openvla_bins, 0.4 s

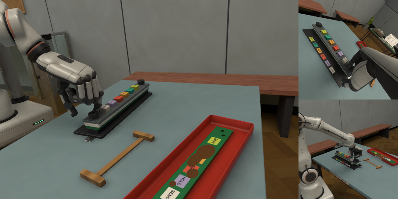R -202 32 671, 8 92 38, 100 -7 -3, 27, tips 22 32 177, 22 100 178, 9 61 106, -14 58 94, -30 55 85. Base. Camera 1182, -9 -92 -37

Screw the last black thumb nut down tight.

132 126 134 128 128 128 62 128 128 128 128 125 128 128 128 128 128 128 128 128 128 128 128 128 128
